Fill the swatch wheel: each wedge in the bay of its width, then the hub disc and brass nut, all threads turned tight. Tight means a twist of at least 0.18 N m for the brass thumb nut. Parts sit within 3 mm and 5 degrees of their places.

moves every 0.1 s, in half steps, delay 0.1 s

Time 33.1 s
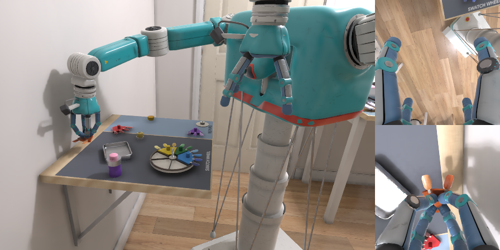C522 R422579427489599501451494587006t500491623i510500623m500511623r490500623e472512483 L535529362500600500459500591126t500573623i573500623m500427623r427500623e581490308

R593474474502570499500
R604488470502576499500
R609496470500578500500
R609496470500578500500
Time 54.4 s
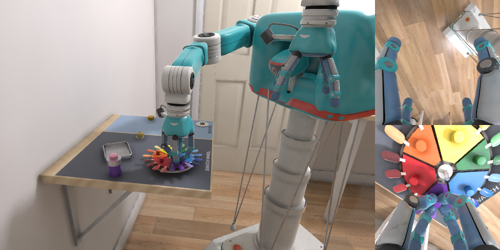C522 R496584397500600498599500486006t500491623i509500623m500510623r489500623e519517466 L562529374499600500459500591126t500573623i573500623m500427623r427500623e608490320

hold
hold
R500500500t500508496i488500494m499487494r513500493
Rt500503499i496500498m500496498r505500498
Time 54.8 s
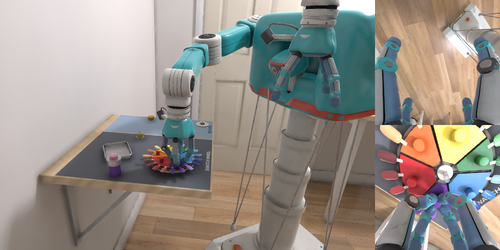C522 R496585397500600498599500486006t500491623i509500623m500510623r489500623e519517466 L562529374499600500459500591126t500573623i573500623m500427623r427500623e608490320

Rt500499500i501500500m500501500r499500500
R501500502t500498500i502500500m500502500r498500500
R501498502t500497500i503500500m500503500r497500500
R501494502t500496500i504500500m500504500r496500500
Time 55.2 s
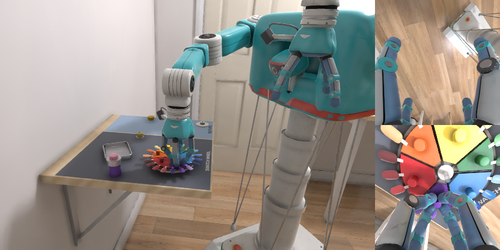C522 R496585397500600498599500486010t500489623i511500623m500512624r488500623e519517465 L562529374499600500459500591126t500573623i573500623m500427623r427500623e608490320

R502474504t500494500i506500500m500505500r494500500
R503458510r496500500
R509458534r498500500
R514466559
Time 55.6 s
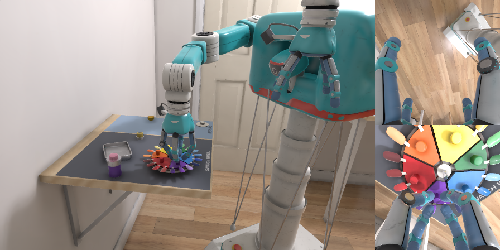C522 R496581398500600498599500485020t500483623i516500623m500517623r483500623e516515468 L562529374499600500459500591126t500573623i573500623m500427623r427500623e608490320

R518478583i501500500
R524490598
R528496605502498499500
R527498608
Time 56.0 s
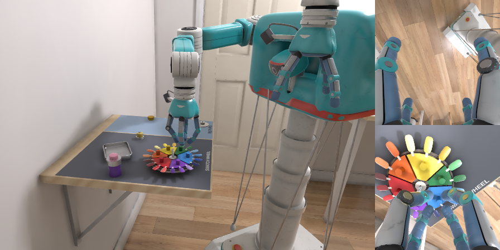C522 R500576414499600498599500485022t500482623i517500623m500518624r482500623e502512487 L562529374499600500459500591126t500573623i573500623m500427623r427500623e608490320

R527498608502500499500
R527498606
R527496606
R527498606503500501500
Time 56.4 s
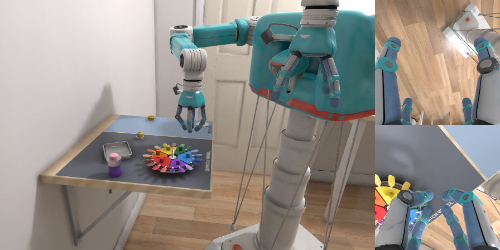C522 R506576437499600498599500486022t500482623i517500623m500518624r482500623e496511509 L562529374499600500459500591126t500573623i573500623m500427623r427500623e608490320

R527498606
R527496606
R526496605e509482595
R526498605e516478596
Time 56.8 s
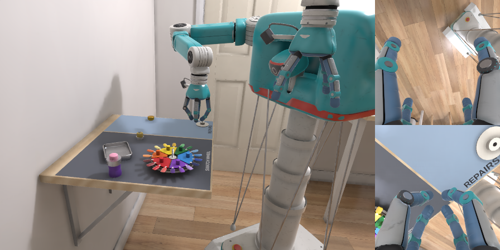C522 R512576460499600499599501486022t500482623i517500623m500518624r482500623e495509530 L562529374499600500459500591126t500573623i573500623m500427623r427500623e608490320

R524498598
R523498588502500499500
R518504570
R513510548
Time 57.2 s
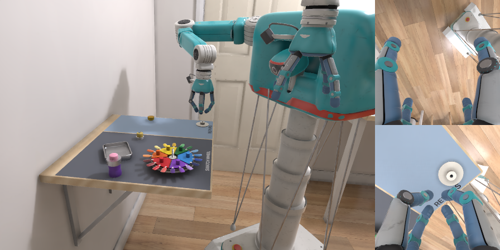C522 R517576482499600499599501486022t500482623i517500623m500518624r482500623e500505550 L562529374499600500459500591126t500573623i573500623m500427623r427500623e608490320

R507508526
hold
hold
hold
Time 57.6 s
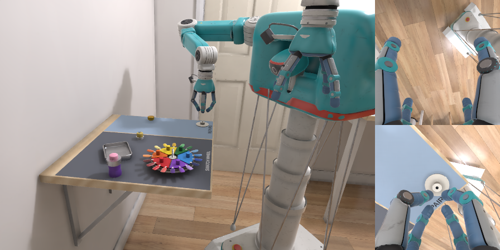C522 R519578488499600500599500486022t500482623i517500623m500518624r482500623e503505557 L562529374499600500459500591126t500573623i573500623m500427623r427500623e608490320

R500510500t500496500i505500500m500504500r495500500
R500524500
R502534499501500502500t500496500r496500500
R502538499
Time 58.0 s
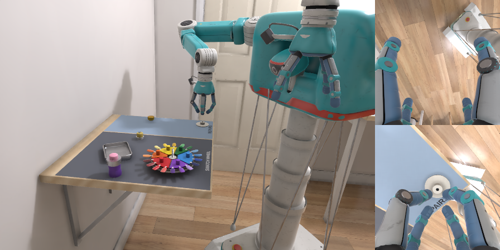C522 R519581488499600500599501486027t500480623i520500623m500520624r480500623e503507556 L562529374499600500459500591126t500573623i573500623m500427623r427500623e608490320

R502536499
R500532500
R502524499
R502518499e498508492
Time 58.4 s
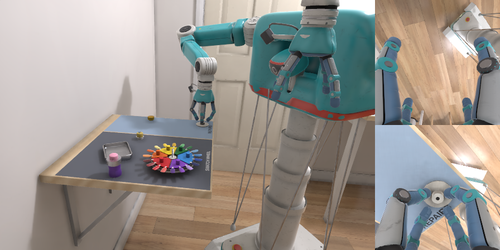C522 R519589488499600501599501486030t500478623i522500623m500522624r478500623e502512555 L562529374499600500459500591126t500573623i573500623m500427623r427500623e608490320

hold
R500500500
R501498502m500501500
hold
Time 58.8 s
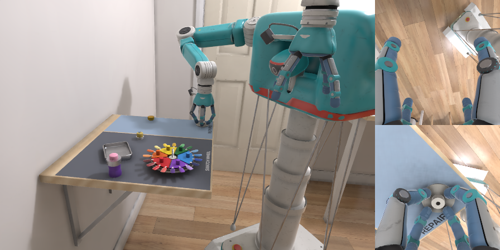C522 R519592488499600501599501486030t500478623i522500623m500521623r478500623e502513554 L562529374499600500459500591126t500573623i573500623m500427623r427500623e608490320

hold
hold
Rt500505500i495500500m500495500r505500500
hold
Rt500505500i495500500m500494500r505500500
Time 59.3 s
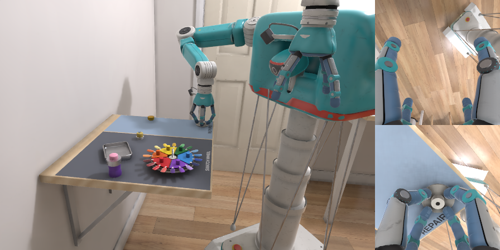C522 R519592488499600500599501486027t500480623i521500623m500520623r479500623e502513554 L562529374499600500459500591126t500573623i573500623m500427623r427500623e608490320

Rt500505500i494500500m500494500r505500500
Rt500505500i494500500m500494500r505500500
Rt500501500i494500500m500494500r505500500
Rt500499499i499500499m500499499r506500499
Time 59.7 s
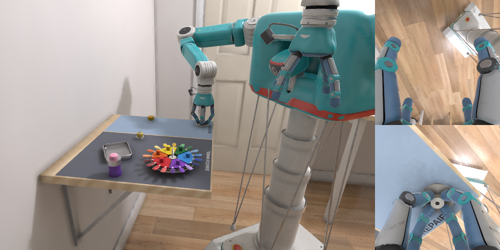C522 R519592488499600501599501486017t500484624i516500624m500515624r485500624e502513554 L562529374499600500459500591126t500573623i573500623m500427623r427500623e608490320

Rt500506497i493500496m500493496r506500497
Rt500511495i487500493m500487493r512500493
Rt500514494i481500490m500483491r516500491
R502488499m500483491
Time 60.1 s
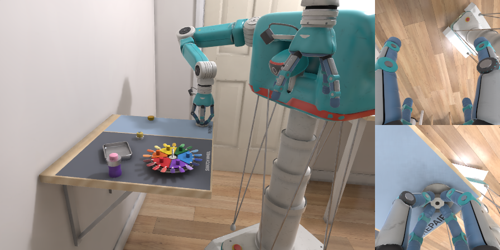C522 R519592488499600501599501486015t500485623i515500623m500514623r487500623e502513554 L562529374499600500459500591126t500573623i573500623m500427623r427500623e608490320

R500472500
R499454498500496500500r515500491
R500440496500488500500
R494440476500478500500
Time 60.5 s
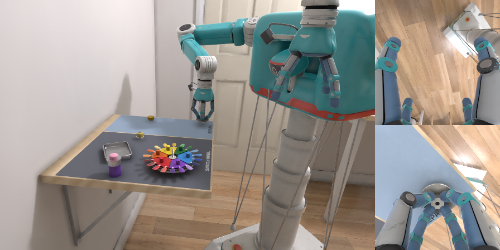C522 R518585488499600500599501488014t500486623i514500623m500513623r487500623e502510554 L562529374499600500459500591126t500573623i573500623m500427623r427500623e608490320

R485448447502470499500
R475466420502462499500
R469484403500458500500
R469496398500458500500e478506402
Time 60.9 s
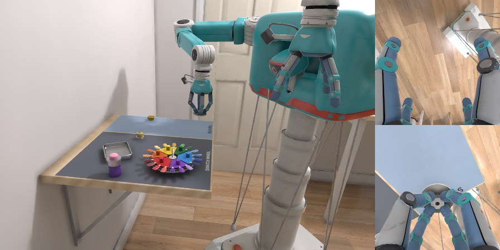C522 R514576474499600501599501513014t500486623i514500623m500513623r487500623e498505545 L562529374499600500459500591126t500573623i573500623m500427623r427500623e608490320

R468498397498458501500e485504403
R468498397498458501500e493504404
R468498397500458500500
R468498397500458500500
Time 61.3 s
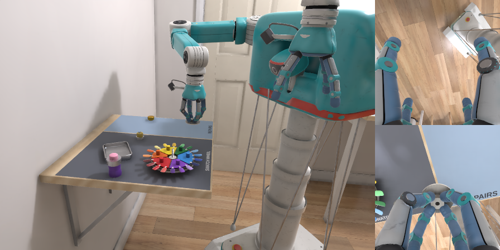C522 R507576452499600501590500543014t500486623i514500623m500513623r487500623e494506524 L562529374499600500459500591126t500573623i573500623m500427623r427500623e608490320

R468498397498456501500
R468498397498456501500
R468498397498458501500
R470496400498460501500
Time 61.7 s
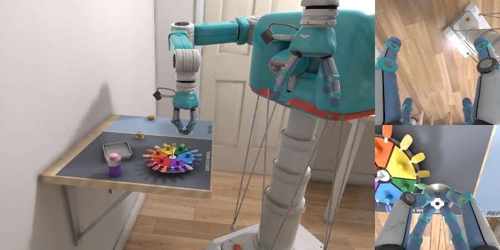C522 R499576429499600501571500570014t500486623i514500623m500513623r487500623e497508503 L562529374499600500459500591126t500573623i573500623m500427623r427500623e608490320

R472498408498462501500
R476498424498468501500
R483498443498478501500
R488498466498488501500
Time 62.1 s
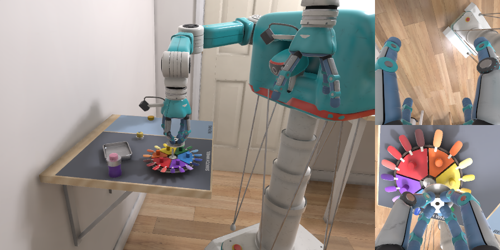C522 R493576410500600501551499586014t500486623i514500623m500513623r487500623e505510482 L562529374499600500459500591126t500573623i573500623m500427623r427500623e608490320

R494496485
hold
hold
R501498502
hold
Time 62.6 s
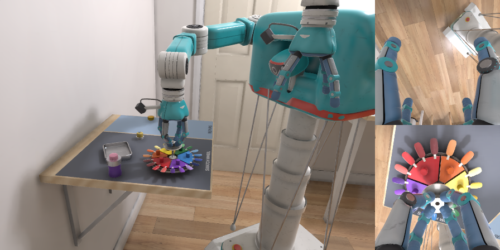C522 R492576407499600500548500588014t500486623i514500623m500513623r487500623e508510477 L562529374499600500459500591126t500573623i573500623m500427623r427500623e608490320

hold
R502498504m501483491r515500492
hold
hold
Rm501483491
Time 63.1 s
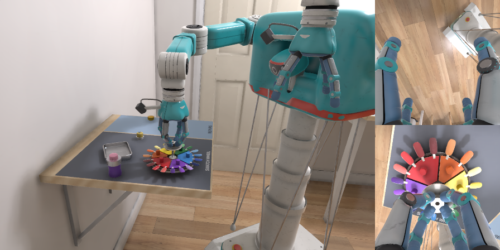C522 R492576407499600500548500588014t500486623i514500623m500513623r487500623e508510478 L562529374499600500459500591126t500573623i573500623m500427623r427500623e608490320

Rm501483491
Rm501483491
R502500499501500502500m501483491
R502504499500500504500m501483491
R502506499m501483491
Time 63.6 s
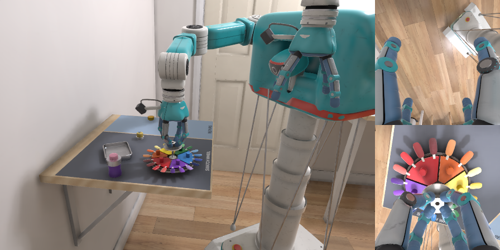C522 R492577407498600500548500588014t500486623i514500623m500513623r487500623e508511477 L562529374499600500459500591126t500573623i573500623m500427623r427500623e608490320

R501508502m501483490
R503510501m501483490
R503508501m502483491
R503508501m502483491
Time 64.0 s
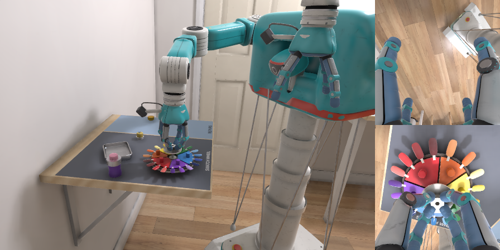C522 R492579407497600500548501588014t500486623i514500623m500513623r487500623e508512477 L562529374499600500459500591126t500573623i573500623m500427623r427500623e608490320

R501508502m502483491
R501508502m502483491
R502508499m502483491
R502510499m502483491
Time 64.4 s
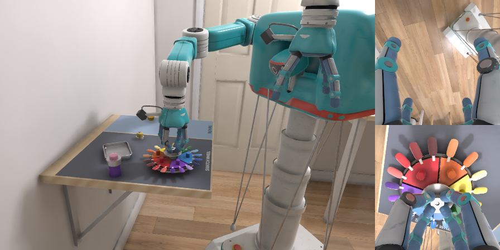C522 R492581407497600500548501588014t500486623i514500623m500513623r487500623e509513477 L562529374499600500459500591126t500573623i573500623m500427623r427500623e608490320

R503508501m502483491
R501508502m502483491
R501506502m502483491
R501504502m502483491
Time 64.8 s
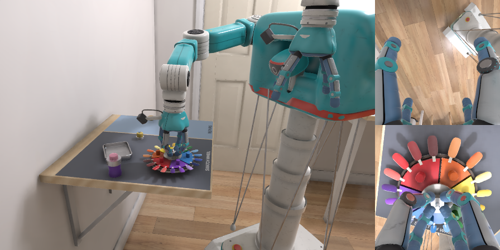C522 R492584407497600500548501588014t500486623i514500623m500513623r487500623e509515476 L562529374499600500459500591126t500573623i573500623m500427623r427500623e608490320

Rm502483491
R503500501m502483491
Rm502483491
Rm502483491
Rm502483491
Rt500509495i487500493m502487493r511500494
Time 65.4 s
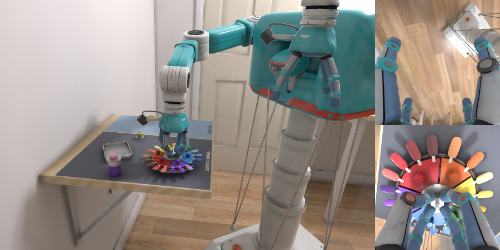C522 R492585407497600500548501588014t500486623i514500623m500513623r487500623e509515476 L562529374499600500459500591126t500573623i573500623m500427623r427500623e608490320

Rt500503498i495500498m501495498r504500498
R500500500t500499500i501500500m500501500r499500500
Rt500498500i502500500m500502500r498500500
Rt500497500i503500500m500503500r497500500
R501498502t500496500i504500500m500504500r496500500
R501492502t500493500i507500500m500508500r493500500
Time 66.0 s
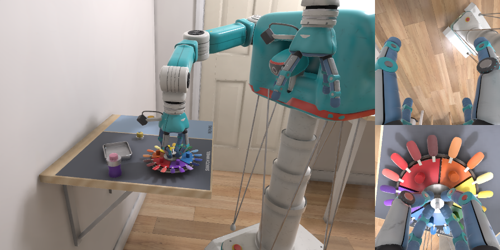C522 R492585407497600500548501588018t500483623i516500623m500515623r484500623e509515476 L562529374499600500459500591126t500573623i573500623m500427623r427500623e608490320

R500476504i507500500m500508500
R497458511500498500500t500497500i504500500m500505500r496500500
R490456535500486500500i501500500m500502500
R481466561500472500500t500501500
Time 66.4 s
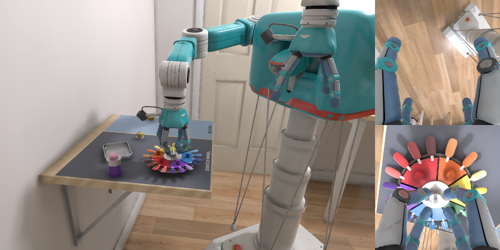C522 R492580408497600500548501588032t500477623i523500623m500522623r478500623e508512478 L562529374499600500459500591126t500573623i573500623m500427623r427500623e608490320

R471482584500460500500
R468492600500450500500
R468496604502448499500
R467496605502448499500
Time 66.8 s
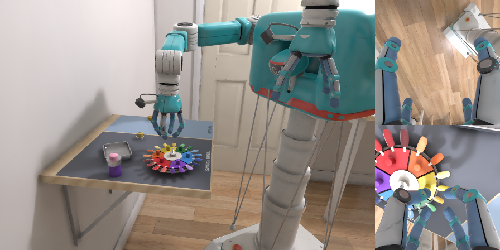C522 R486576425497600500521501598031t500478623i522500623m500523623r478500623e498508496 L562529374499600500459500591126t500573623i573500623m500427623r427500623e608490320

R467498605501446497500
R467498605501446497500
R467498605500446500500
R467496602500446500500
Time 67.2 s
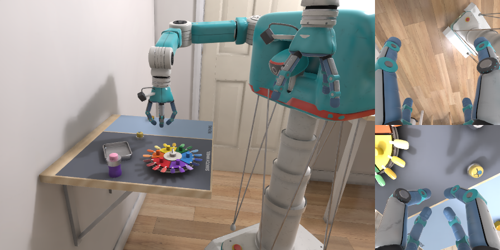C522 R479576448498600500481500598031t500478623i522500623m500523623r478500623e494506518 L562529374499600500459500591126t500573623i573500623m500427623r427500623e608490320

R467496602502446499500
R467496605502446499500
R467498605502448499500
R467496602500448500500
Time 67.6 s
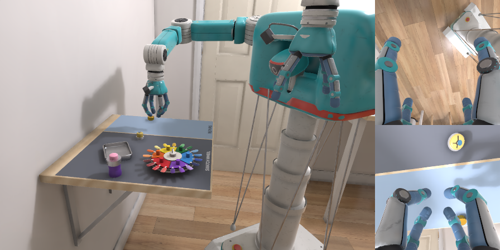C522 R472576471499600500443499583031t500478623i522500623m500523623r478500623e496504538 L562529374499600500459500591126t500573623i573500623m500427623r427500623e608490320

R470498594500450500500
R473500583503456501500
R478504564503468501500
R486510544500478500500
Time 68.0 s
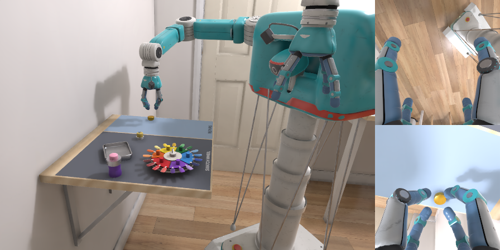C522 R465576492499600500418499557031t500478623i522500623m500523623r478500623e501502552 L562529374499600500459500591126t500573623i573500623m500427623r427500623e608490320

R494506522
R499500507
hold
hold
R503510501t500496500i503500500m500503500r497500500
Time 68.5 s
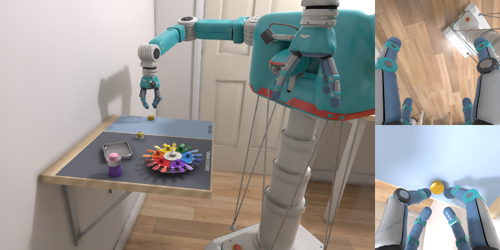C522 R463578498499600500413499549031t500478623i522500623m500523623r478500623e502502556 L562529374499600500459500591126t500573623i573500623m500427623r427500623e608490320

R503522501
R502532499t500497500i503500500
R500536500
R501536502
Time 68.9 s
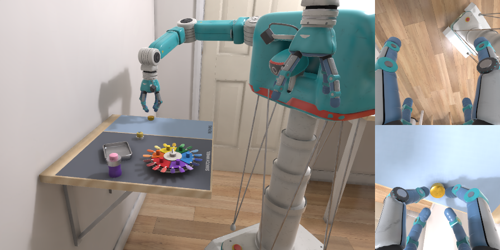C522 R463583498499600500413499549037t500474623i525500623m500525623r475500623e502504555 L562529374499600500459500591126t500573623i573500623m500427623r427500623e608490320

R503530501
R503522501500498500500
R501516502
R500508500500500500500
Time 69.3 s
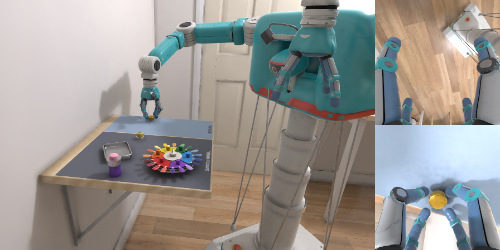C522 R463590498499600500412499548038t500474623i526500623m500525623r475500623e501508554 L562529374499600500459500591126t500573623i573500623m500427623r427500623e608490320

hold
hold
hold
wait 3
R502494499
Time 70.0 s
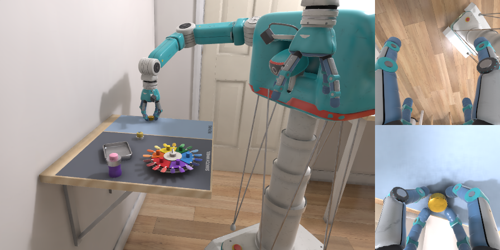C522 R463591498499600500412499548038t500474623i526500623m500525623r475500623e501509553 L562529374499600500459500591126t500573623i573500623m500427623r427500623e608490320

hold
hold
R501498502
Rt500504500i496500500m500496500r504500500
Rt500505500i495500500
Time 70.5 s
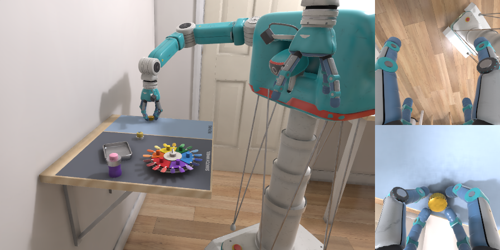C522 R463591498499600500412499548038t500474623i526500623m500525623r475500623e501509553 L562529374499600500459500591126t500573623i573500623m500427623r427500623e608490320

Rt500505500i495500500m500496500r504500500
Rt500505500i495500500m500495500r505500500
Rt500505500i495500500m500495500
Rt500505500i495500500m500495500r505500500
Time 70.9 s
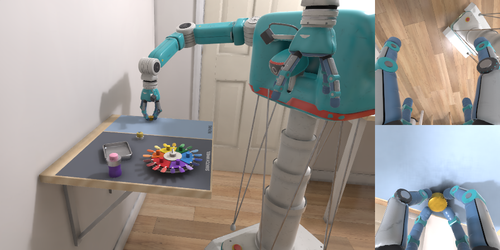C522 R463591498499600500412499548028t500480623i521500623m500521623r479500623e501509553 L562529374499600500459500591126t500573623i573500623m500427623r427500623e608490320

Rt500500499i497500500m500501500r499500500
Rt500504498i493500497m500493497r507500497
Rt500509496i487500494m500487494r513500494
Rt500510496i486500493m500484493r516500493
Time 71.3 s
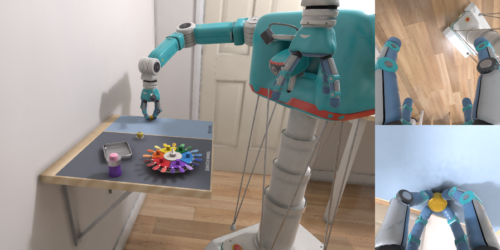C522 R463591498499600500412499548024t500482623i518500624m500520623r480500623e501509553 L562529374499600500459500591126t500573623i573500623m500427623r427500623e608490320

R502494499t500508497i489500495m500488495r512500495
R500478500
R502458499500498500500m500488494r512500494e500472504
R502440492500488500500t500508496i489500494m500487494r513500494
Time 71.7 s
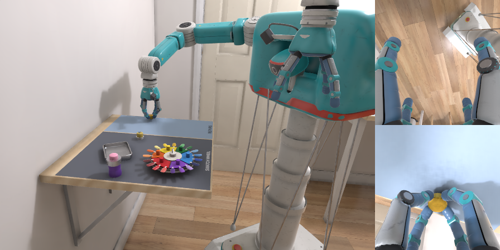C522 R463588498499600500412499548023t500483623i517500623m500519623r481500623e501508553 L562529374499600500459500591126t500573623i573500623m500427623r427500623e608490320

R507432480500478500500i488500494m500486494r514500494
R519444448500464500500t500509495i486500493m500485493r515500493
R530466417502454499500t500510495i485500493m499483492r517500492
R534482397502448499500m499483492
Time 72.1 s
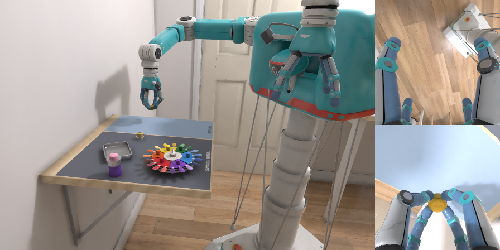C522 R466577490499600500404499529022t500483623i517500623m500519623r481500623e501502552 L562529374499600500459500591126t500573623i573500623m500427623r427500623e608490320

R537492388500446500500m499483492
R539498388498446501500m499483492
R538498390500446500500
R538498390499446498500
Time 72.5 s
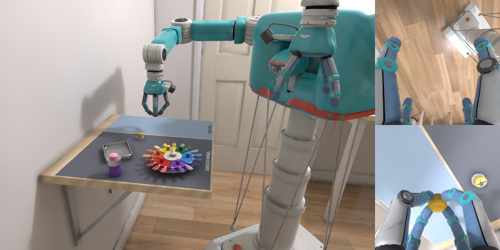C522 R473576465499600501401499488022t500483623i517500623m500519623r481500623e495504535 L562529374499600500459500591126t500573623i573500623m500427623r427500623e608490320

R539498388497446499500
R539498388498446501500
R540498389500446500500
R540498389500446500500m499483491
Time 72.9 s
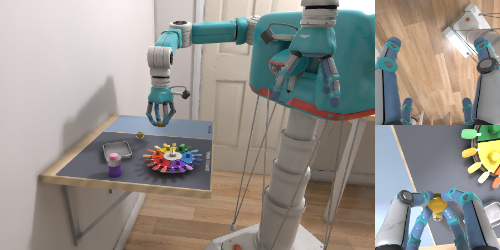C522 R481576440499600500414500449022t500483623i517500623m500519623r481500623e495507513 L562529374499600500459500591126t500573623i573500623m500427623r427500623e608490320

R538498390498448501500m499483491r517501491
R536496396498450501500i486501493m499483492r517501492
R533496407500454500500i486501492m498484492r517501491
R526498426500466500500i486501493m498484492r517501492
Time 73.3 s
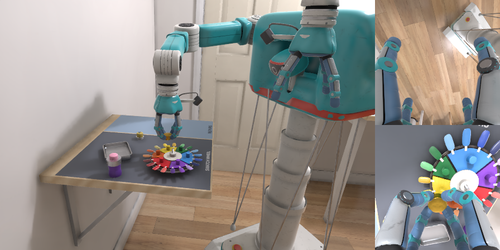C522 R489576417500600500440500420022t500483623i517500623m500519623r481500623e501509490 L562529374499600500459500591126t500573623i573500623m500427623r427500623e608490320

R519498448498478501500i486501493m498484492r517501492
R511496474i486501493m498484492r517501492
R503496494498496501500i486501493m498483492r517501492
R500498500i486501493m498483492r517501492
